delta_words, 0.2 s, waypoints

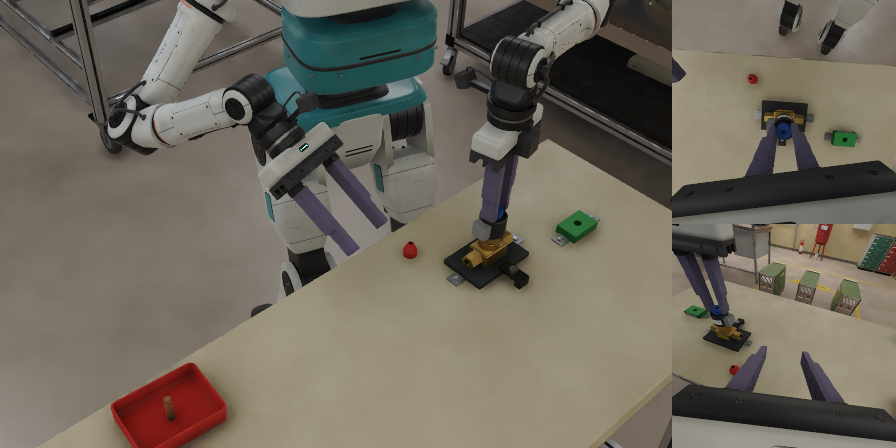R 41 877 950, 65 59 -48, -59 0 -81, 63. L 247 888 1021, 0 100 0, 60 0 80, 26. Base. Camera 1004, 0 67 74, 100 0 0

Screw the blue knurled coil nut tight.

R right 0 L right 0 cw 27 close 10 B500500500
